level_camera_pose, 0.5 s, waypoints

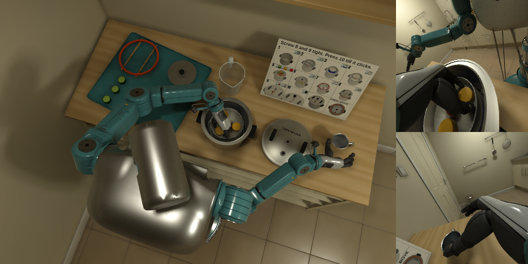R 529 1239 312, 55 45 71, 79 0 -61, 92, tips 15 -7 124, 21 101 125, 4 100 125. L 35 1289 413, -10 99 -10, -70 0 72, 27, tips 15 -18 125, 15 -76 126, 6 -43 73. Base. Camera 1395, -5 95 30, 100 5 0
R632810328555545571579500439092t500500500i500500500m500500500 L509822353490599490430500572027t500500500i500500500m500500500 B500500500

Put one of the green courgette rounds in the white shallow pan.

R632810328555545571579500439093t500499500 L507806355490599491429499570027
